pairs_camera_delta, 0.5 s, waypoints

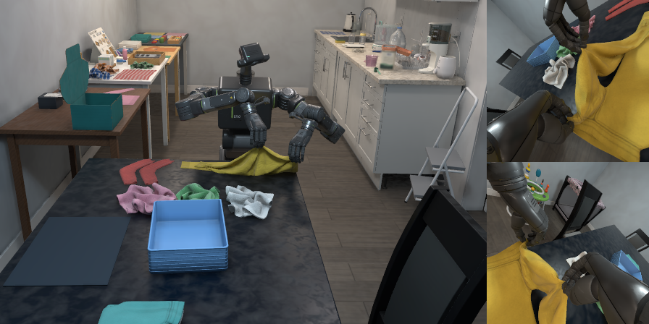R 68 -76 2125, -2 93 37, 48 33 -81, 0, tips 16 46 122, 20 58 125, 4 54 124, -12 52 122, -28 54 110. L 232 -13 2154, -3 93 36, 63 -27 73, 0, tips 16 -44 122, 21 -59 125, 4 -57 123, -12 -55 122, -27 -57 109. Base. Camera 1632, 2 -93 -37

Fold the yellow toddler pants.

R: position x=-1 y=+3 z=+64 rotation rx=-12.5 ry=+2.6 rz=-0.2 thumb thumb_x=+2 thumb_y=+12 thumb_z=-5 index index_x=-1 index_y=-11 index_z=-4 middle middle_x=+0 middle_y=-2 middle_z=-1 ring ring_x=+0 ring_y=+0 ring_z=+0 little little_x=+0 little_y=+0 little_z=+0 | L: position x=+3 y=-2 z=+34 rotation rx=-11.1 ry=-3.4 rz=+1.8 thumb thumb_x=+1 thumb_y=-11 thumb_z=-5 index index_x=-1 index_y=+9 index_z=-3 middle middle_x=+0 middle_y=+1 middle_z=-1 ring ring_x=+0 ring_y=-1 ring_z=+0 little little_x=+0 little_y=+0 little_z=+0 | base forward=+0 left=+0 turn_left=+0.0
